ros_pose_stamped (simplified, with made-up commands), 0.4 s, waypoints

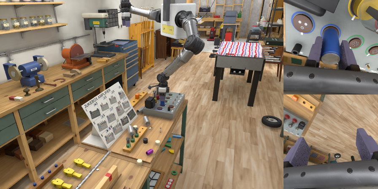R 415 -170 627, 0 0 -100, 0 -100 0, 94. L 326 394 127, 0 0 -100, -54 -84 0, 34. Base. Camera 988 1692 808, -32 -86 -41, -93 36 -2
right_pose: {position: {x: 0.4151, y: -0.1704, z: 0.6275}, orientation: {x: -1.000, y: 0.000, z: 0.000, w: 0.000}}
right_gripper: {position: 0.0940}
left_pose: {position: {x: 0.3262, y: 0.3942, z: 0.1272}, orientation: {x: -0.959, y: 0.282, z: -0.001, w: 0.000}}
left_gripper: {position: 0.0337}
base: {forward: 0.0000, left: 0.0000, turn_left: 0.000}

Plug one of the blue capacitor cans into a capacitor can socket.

right_pose: {position: {x: 0.4153, y: -0.1704, z: 0.6267}, orientation: {x: -1.000, y: 0.000, z: 0.000, w: 0.000}}
left_pose: {position: {x: 0.3263, y: 0.3943, z: 0.1292}, orientation: {x: -0.960, y: 0.280, z: 0.000, w: 0.000}}
left_gripper: {position: 0.0459}
base: {forward: -0.0001, left: -0.0001, turn_left: 0.000}
